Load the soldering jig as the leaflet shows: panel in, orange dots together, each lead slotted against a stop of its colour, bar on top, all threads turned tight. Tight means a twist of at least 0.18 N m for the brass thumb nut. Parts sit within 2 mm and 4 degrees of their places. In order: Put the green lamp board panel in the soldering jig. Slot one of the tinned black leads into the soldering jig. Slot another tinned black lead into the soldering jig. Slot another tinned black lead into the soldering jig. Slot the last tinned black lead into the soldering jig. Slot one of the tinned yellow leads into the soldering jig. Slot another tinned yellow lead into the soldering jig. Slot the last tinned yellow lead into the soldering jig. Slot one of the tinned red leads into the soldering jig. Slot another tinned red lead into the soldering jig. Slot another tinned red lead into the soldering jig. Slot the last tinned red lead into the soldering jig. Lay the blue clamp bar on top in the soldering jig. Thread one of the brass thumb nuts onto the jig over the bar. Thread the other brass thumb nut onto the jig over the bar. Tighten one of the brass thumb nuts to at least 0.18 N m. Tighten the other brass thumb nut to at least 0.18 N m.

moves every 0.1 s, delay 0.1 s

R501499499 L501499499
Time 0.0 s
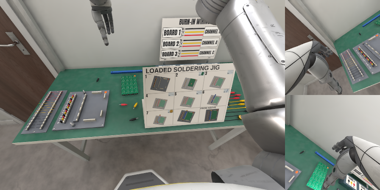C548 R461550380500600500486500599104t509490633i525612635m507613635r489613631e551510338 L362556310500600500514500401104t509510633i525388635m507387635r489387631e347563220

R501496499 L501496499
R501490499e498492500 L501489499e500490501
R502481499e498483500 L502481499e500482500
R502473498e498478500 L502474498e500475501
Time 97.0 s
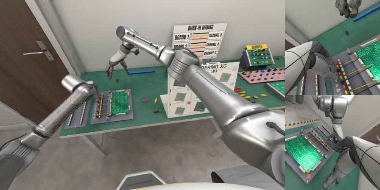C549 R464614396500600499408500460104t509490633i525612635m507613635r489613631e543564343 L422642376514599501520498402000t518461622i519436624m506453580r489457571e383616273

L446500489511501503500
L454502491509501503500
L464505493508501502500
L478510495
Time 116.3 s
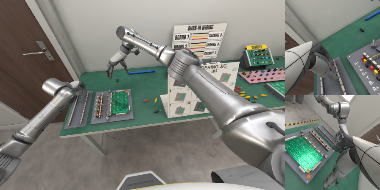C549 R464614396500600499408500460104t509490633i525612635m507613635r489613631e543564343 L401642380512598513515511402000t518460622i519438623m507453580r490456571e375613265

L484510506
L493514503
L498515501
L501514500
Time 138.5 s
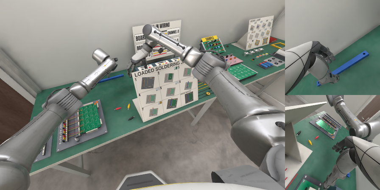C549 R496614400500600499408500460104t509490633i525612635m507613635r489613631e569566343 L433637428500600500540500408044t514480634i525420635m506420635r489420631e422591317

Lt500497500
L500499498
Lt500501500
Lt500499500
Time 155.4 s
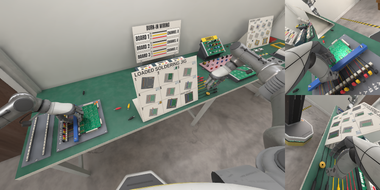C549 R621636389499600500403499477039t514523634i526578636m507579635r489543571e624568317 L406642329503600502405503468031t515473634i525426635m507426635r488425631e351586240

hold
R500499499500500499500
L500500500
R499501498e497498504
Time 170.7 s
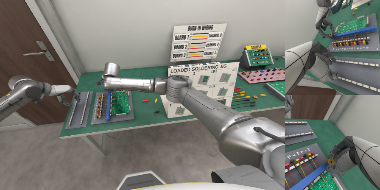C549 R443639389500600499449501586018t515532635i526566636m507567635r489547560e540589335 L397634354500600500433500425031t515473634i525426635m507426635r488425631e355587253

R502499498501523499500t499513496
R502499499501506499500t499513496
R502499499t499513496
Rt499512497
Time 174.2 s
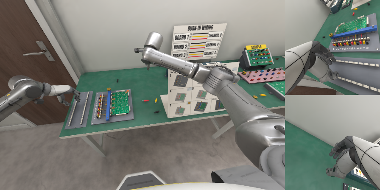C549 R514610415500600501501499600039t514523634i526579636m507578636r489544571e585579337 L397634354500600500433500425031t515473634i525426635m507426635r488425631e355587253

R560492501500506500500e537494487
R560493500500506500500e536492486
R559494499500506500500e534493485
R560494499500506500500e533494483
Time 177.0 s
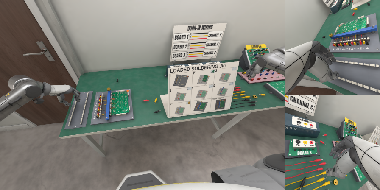C548 R682618393499600500552501585039t514523634i526579636m507578636r489544571e647561285 L397633355500600500433500425031t515473634i525426635m507426635r488425631e354587254

R544525472
R539527471
R534527472
R524525479
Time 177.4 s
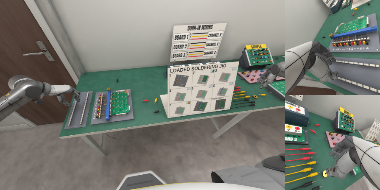C548 R698627384499600500552501585039t514523634i526579636m507578636r489544571e648564283 L397633355500600500433500425031t515473634i525426635m507426635r488425631e354587254

R512522489
R503516496
hold
hold
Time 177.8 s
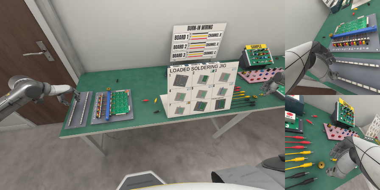C548 R705637378499600500552501585039t514523634i526579636m507578636r489544571e647569283 L396633355500600500433499425031t515473634i525426635m507426635r488425631e354587254

hold
hold
hold
hold
R497498499
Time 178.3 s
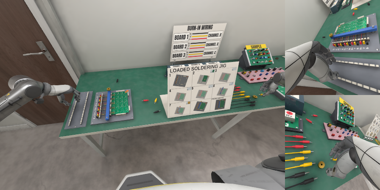C548 R705637378500600500552501585039t514523634i526579636m507578636r489544571e647569283 L397633355500600500433499425031t515473634i525426635m507426635r488425631e354587254

hold
hold
hold
R495507500501500499500
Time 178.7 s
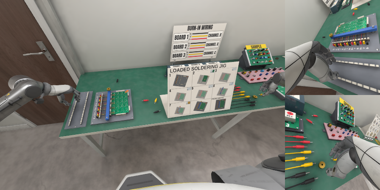C548 R705637378500600500552501585039t514523634i526579636m507578636r489544571e647569282 L397633355500600500433499425031t515473634i525426635m507426635r488425631e354587254

R492515502
R491520502
R494519502
R496518500
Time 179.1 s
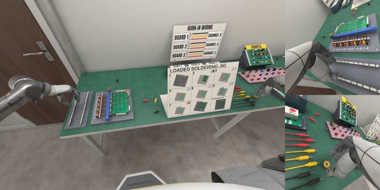C548 R702644379500600500552500585039t514523634i526579636m507578636r489544571e646572283 L397633355500600500433499425031t515473634i525426635m507426635r488425631e354587254

R497515499
R499508498
hold
hold
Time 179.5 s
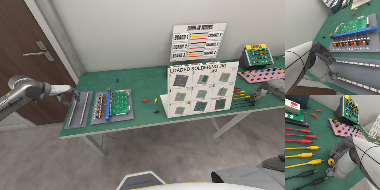C548 R702649379500600500552500585039t514523634i526579636m507578636r489544571e645576284 L397633355500600500433499425031t515473634i525426635m507426635r488425631e354587254

Rt500502500i500497500m500498500
Rt501505500i500494500m500494500
Ri500494500
Rt501504500i500494500m500494500
Rt501504500i500494500m500494500
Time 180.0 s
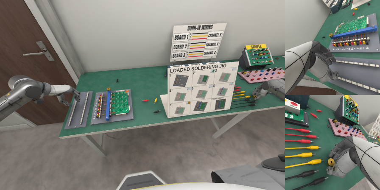C548 R702649379500600500552500585029t515527634i526573636m507573636r489544571e645576284 L397633355500600500433499425031t515473634i525426635m507426635r488425631e354587254

Ri500494500m500494500
Rt501504500i500494499m500494499
Rt500499500i500494499m500499499
Rt500501500i500499500m500498500
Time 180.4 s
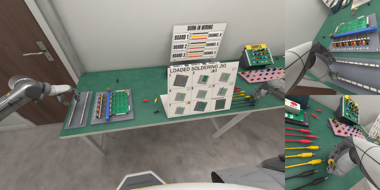C548 R702649379500600500552500585021t515529634i526566636m507567636r489544571e645577284 L397633355500600500433499425031t515473634i525426635m507426635r488425631e354587254

Rt501507499i499498500m500497499r500500499
Rt501512497i499497499m499495498r500500497
Rt501509498
Rt501509498i499495498m500494498r500500497
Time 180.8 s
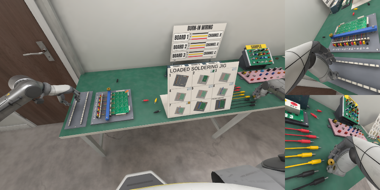C548 R702649379500600500552500585019t515531634i526566636m507566635r489544569e645576284 L397633355500600500433499425031t515473634i525426635m507426635r488425631e354587254

Rt501509498i499494498r500500497
Rt501509498r500500497
Rt501510498r500501497
Rt501510498r500501497
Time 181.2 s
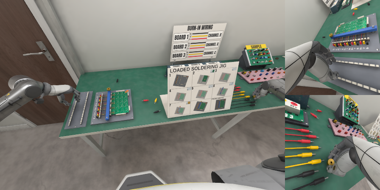C548 R702649379500600500552500585019t515530634i526565635m507566636r489544565e645576284 L397633355500600500433499425031t515473634i525426635m507426635r488425631e354587254

R499497499t501511498r500501497
R499488499t501511497r500501497
R498476498t501511497m499494498
R493462496500497500500t501511497r500501498e511472488
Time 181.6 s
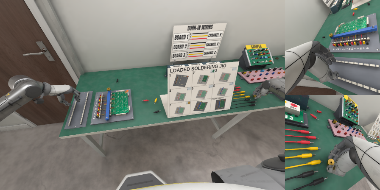C549 R702647379500600500552500585019t515531634i526565635m507566636r489546561e645576283 L397633355500600500433499425031t515473634i525426635m507426635r488425631e354587254

R486453493500491500500t501512497
R474454487500480500500t501513497
R463461482500470500500t501513497m500493497
R455468479500465501500t501512497
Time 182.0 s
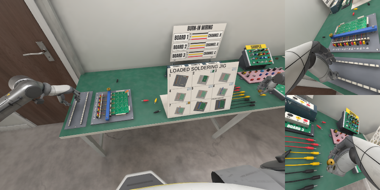C548 R694631376501600500535499594018t515531634i526565635m506566636r489546560e651562275 L396634355500600500433499425031t515473634i525426635m507426635r488425631e354587254

R451473479500463501500t500512497i499494498
R448477479499463501500t500512497
R447480479499463501500t500512497
R446483479499463501500t500512497
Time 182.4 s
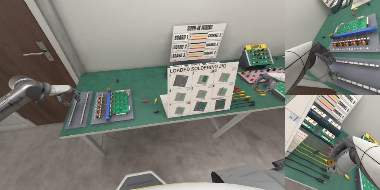C548 R675621368502600500485500599018t515531634i526565635m507566636r489546560e653546265 L397634355500600500433499425031t515473634i525426635m507426635r488425631e354587254

R446486479500464502500t500512497
R446489480500465502500t500512497e501498496
R445492480499466501500t500512497
R445493480499466501500t500512497
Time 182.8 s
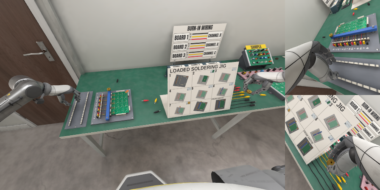C548 R653616361501600501440500580018t515531634i526565635m507566636r489546560e653540261 L397634355500600500433499425031t515473634i525426635m507426635r488425631e354587254

R444495480499467501500t500512497
R444497481500468501500t500512497e501513504
R444498481500468501500t500512497e500513508
R444500482499468501500t500512497e500520512
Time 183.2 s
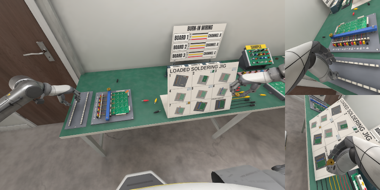C548 R631615354502600501411501545018t515531634i526565635m507566636r489546560e654542261 L397634355500600500433499425031t515473634i525426635m507426635r488425631e354587254

R443501483499469501500t500512497i499495499e499524516
R443502484500469501500t500512497e498529519
R443504483500469501500t500512497e496533522 Le501503501
R444503485500470501500t500512497i499494498e493534528
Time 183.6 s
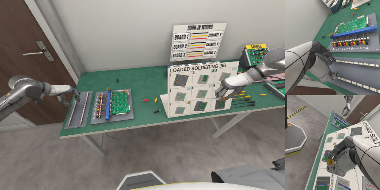C548 R608616347501600501400501503018t515531634i526565636m507566636r489546560e653549266 L397633355500600499434499425031t515473634i525426635m507426635r488425631e354587254

R444506485500470501500t500512497
R443506486500470501500t500512497
R443506487499471501500t500512497
R444507487499477500500t500512497
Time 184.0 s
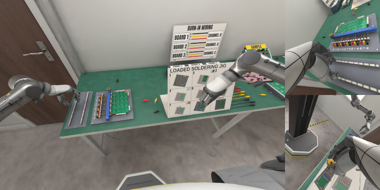C548 R585619341501600501408501461018t515531634i526565636m507566636r489546560e650563277 L397633355500600500434499425031t515473634i525426635m507426635r488425631e354587254

R444507487500484500500t499512497
R444508487500488501500t499512497
R444508488500490501500t499512497
R445509489t499512497
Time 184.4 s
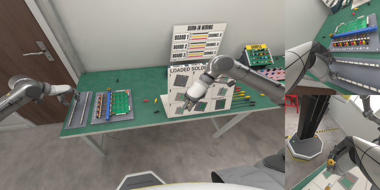C548 R559623336501600500421501439018t515531634i526565636m507566636r489546560e639579295 L397633355500600500433499425031t515473634i525426635m507426635r488425631e354587254

R445509489t499512497
R445509490t499512497
R444508491t499512497
R444509491t499512497
